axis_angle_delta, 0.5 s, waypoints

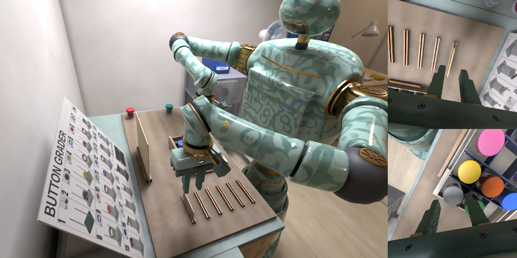R 334 -147 82, -1 1 -100, 76 65 0, 45. L 532 157 129, 0 0 -100, 100 -7 0, 26. Base. Camera 729 470 552, -42 -72 -55, -89 45 9

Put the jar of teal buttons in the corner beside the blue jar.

right position: 1.3 -10.0 0.8; rotation: 0.07 0.38 -0.92 0.1; gripper: 6.1
left position: 0.0 0.0 0.0
base: 0.0 0.0 0.0
